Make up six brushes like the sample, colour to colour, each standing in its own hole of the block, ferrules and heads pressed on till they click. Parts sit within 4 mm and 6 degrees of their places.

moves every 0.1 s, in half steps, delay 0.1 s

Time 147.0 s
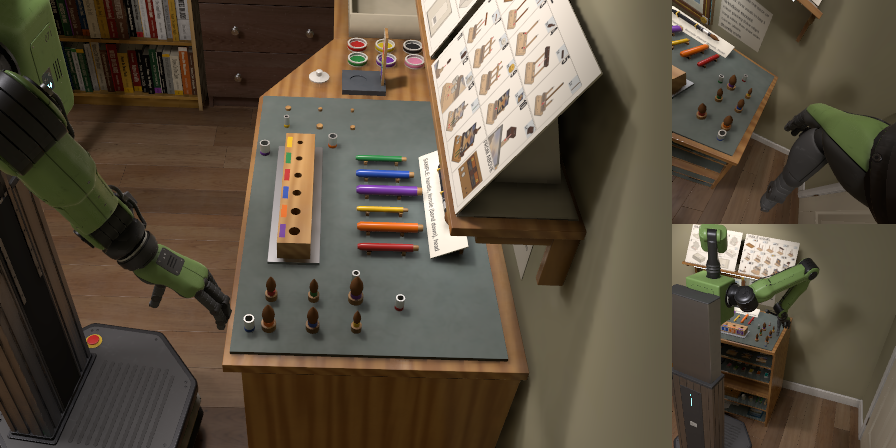C545 R450731442500600500599500487096t515488623i521606624m504606625r487607622e418618412

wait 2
Ri501500500r500489501
Ri502500500m501500500r500458494
Ri502500500m502500500r502437467
Rm502500500r503450448
Rr502479458
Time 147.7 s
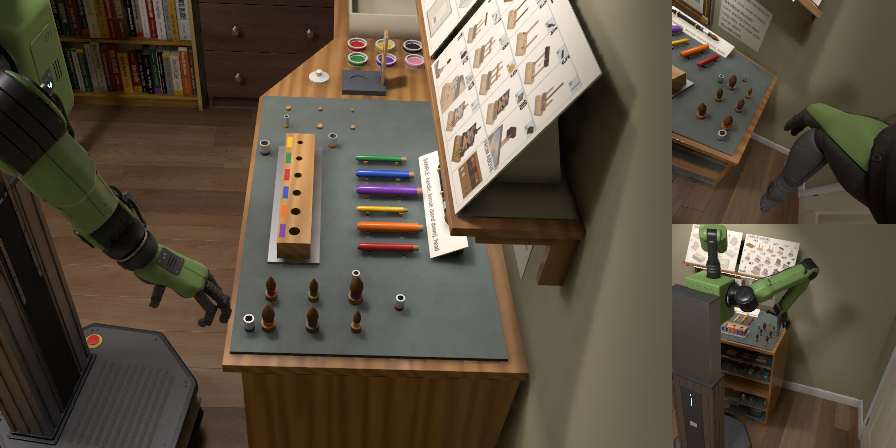C545 R450731442500600500599500487096t515488623i523605624m505606625r488561613e418618412

Rr501497480
Rr500499493
Rt500501500i500498501m500499500r500500495
R491504487498506496500t500509501i500488501m500491500
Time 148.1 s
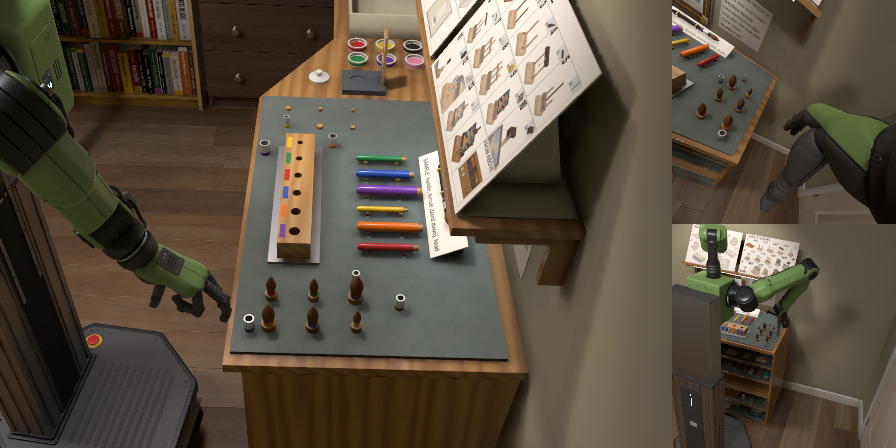C545 R450731442500600500599500487096t515488623i523605624m506606625r490539569e418618412

R479512466495516491500t500511501i500486501m500488500
R465516443491524489500t500514501i501489500m500488500
R457518428489530489500t500512500i501490500m500488500
R453516423487534491500t500512500i500489500m500488500
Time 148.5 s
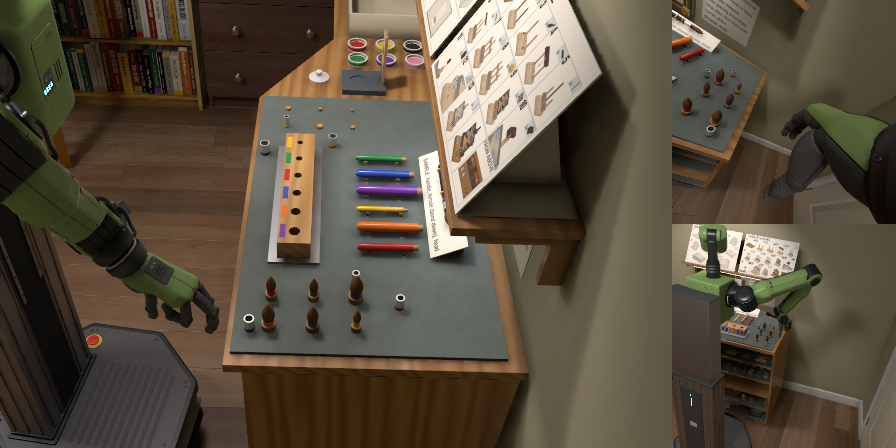C545 R445734433505600495596493475075t515502624i524591626m506593625r490540566e405628399

R451514425487534491500t500513500i500489500m500488500
R454510429485534493500t500512500i500489500m500488500
R454508429484536495500t500510500i500488500m500488500
R454506431484536495500t500509500i500489500m500488500
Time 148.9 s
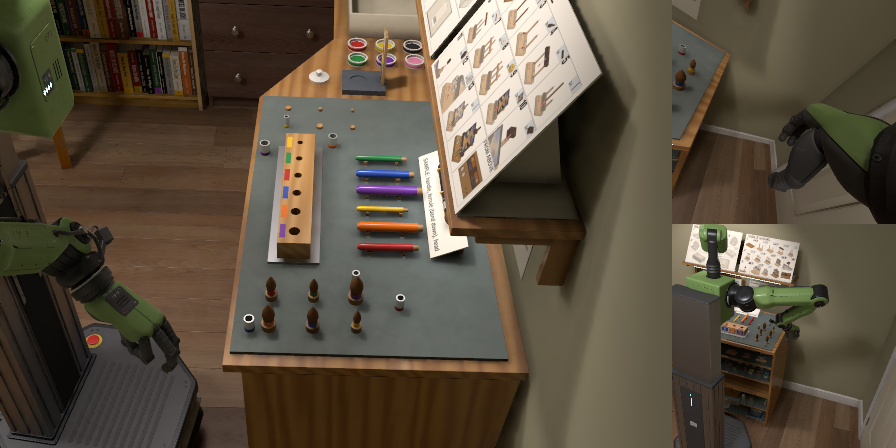C545 R435736417509598483587484453045t515517624i524576626m506577625r490540566e383643389

R456504434486536497500t500509500i500494500m500495500
R458502438486536497500t500503500i500497500m500495500e396574494
R459502440486536499500t500503500e403576503
R465502443486536501500t500504499i500496499m500496499r500500499e418576512
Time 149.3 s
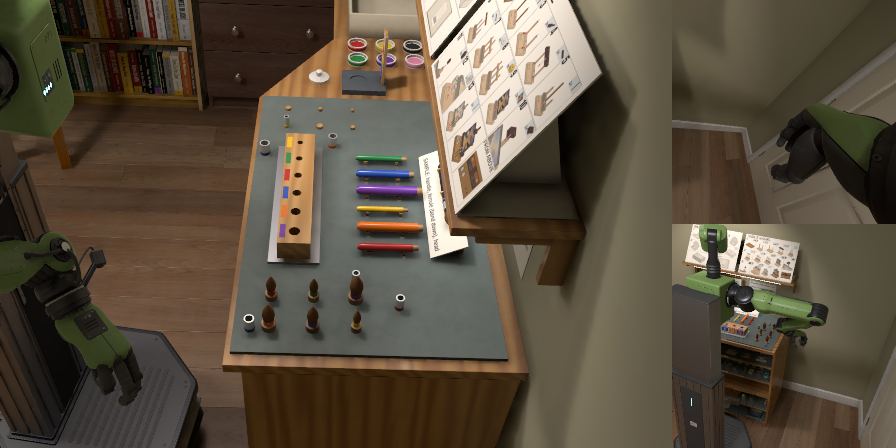C545 R425737403506596472571476433028t515525625i524567626m506568626r490540566e361658388

R469502445486536501500t501513497i499493498m500493498r500500497
R471502445488536501500t500501500i500501500m500501500r500501500
R473502447488536503500i500503501m500502501r500500501
R475502447487536505500
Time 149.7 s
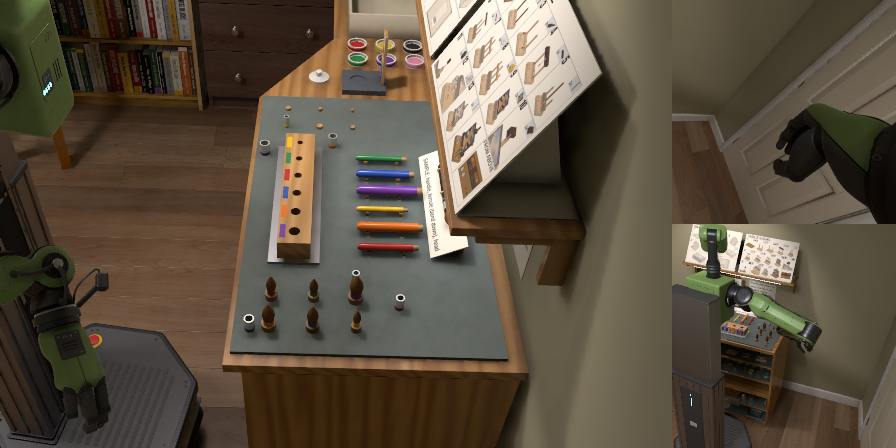C545 R418738392496593463552470420018t515531623i523564625m506565625r490540565e349673392

R477502450489536505500i500501500
R479500450489536505500
R480500452491536505500t500499500
R482500458493534505500
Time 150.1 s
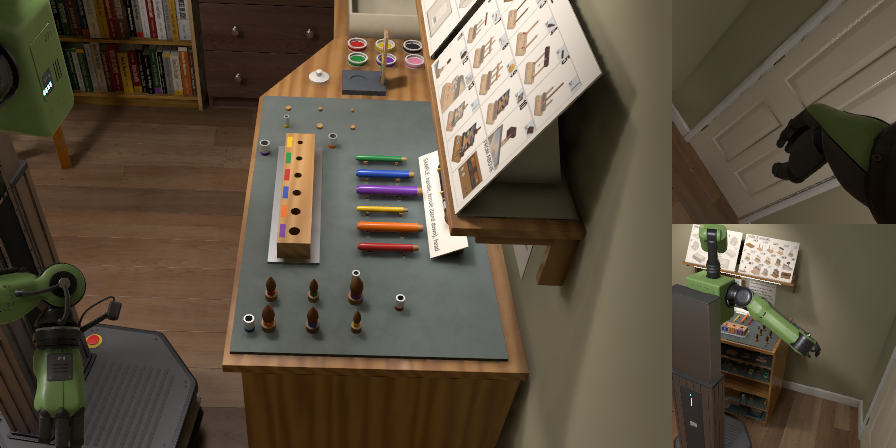C545 R412739381482590460530466411024t515527624i524567625m506566625r490540566e347685397

R485500466495528506500
R490500477498518504500
hold
hold
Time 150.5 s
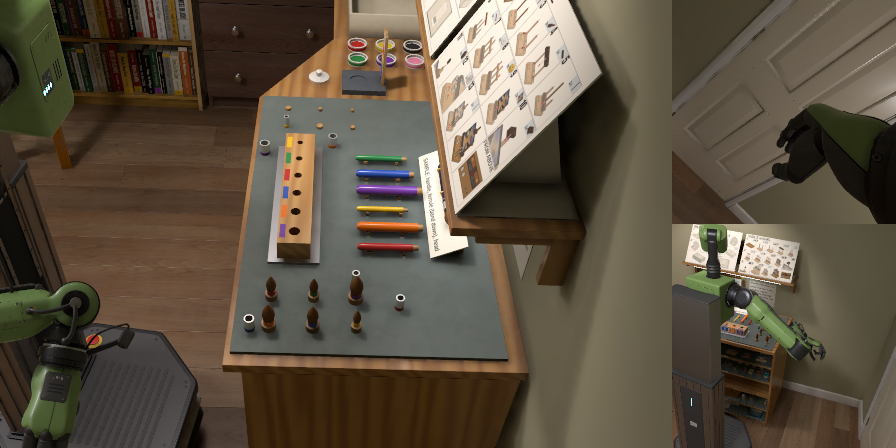C545 R410739375472588461516465408025t515527624i524567625m506566625r490540566e348690399

hold
hold
R500498500500500500500
R500488500e500488500
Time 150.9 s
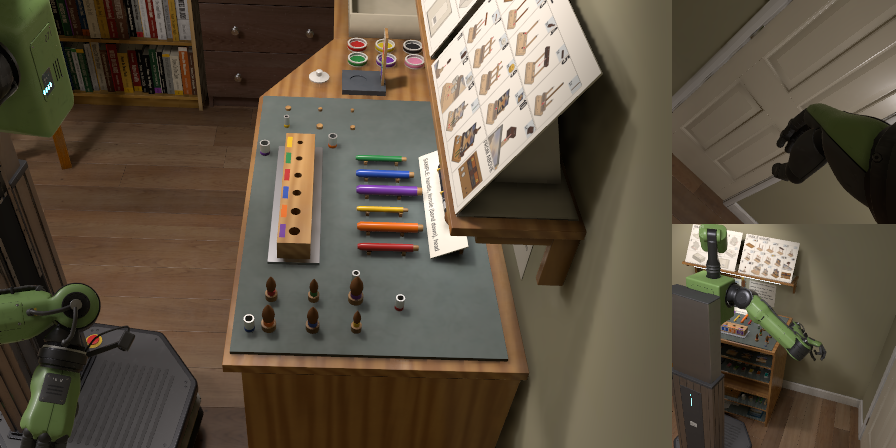C545 R409739375472588461516464408025t515527624i524567625m506566625r490540566e348690399

R500476500e500476500
R500472502e500470500
R498480502e500480500
hold
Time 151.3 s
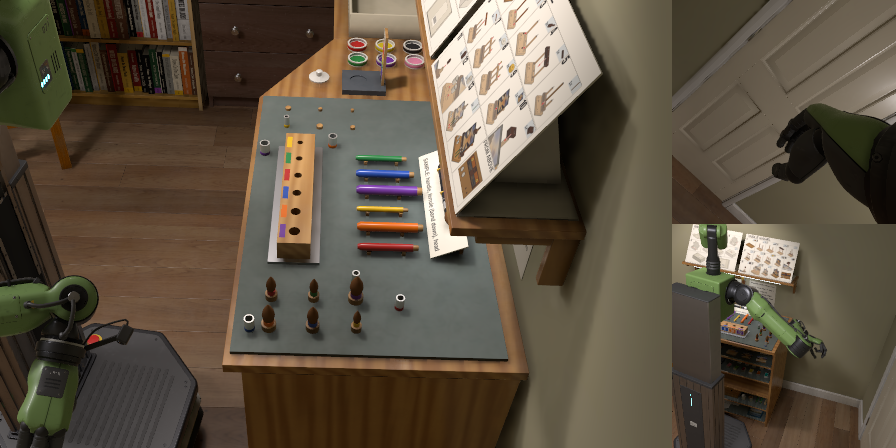C545 R409734375472588461516464408025t515527624i524567625m506566625r490540566e348685399

hold
hold
hold
hold
B498500502
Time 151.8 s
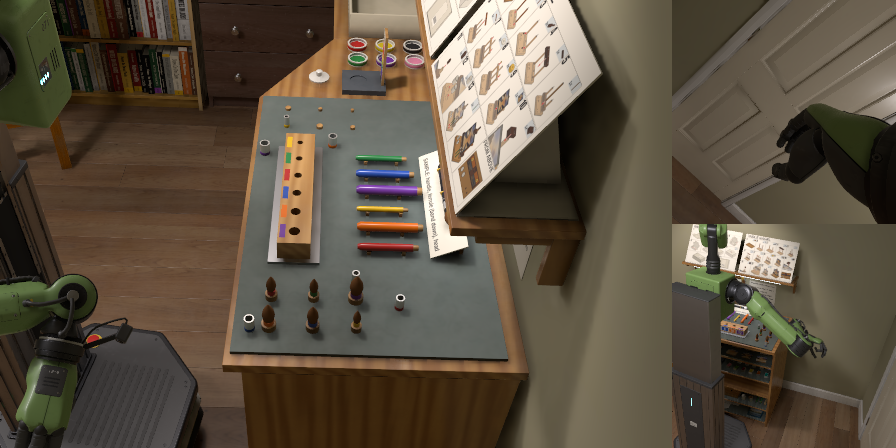C545 R409734375472588461515464408025t515527624i524567625m506566625r490540566e348685399

B493500509
B486500520
R498498500 B478499532
R498498502 B470499543
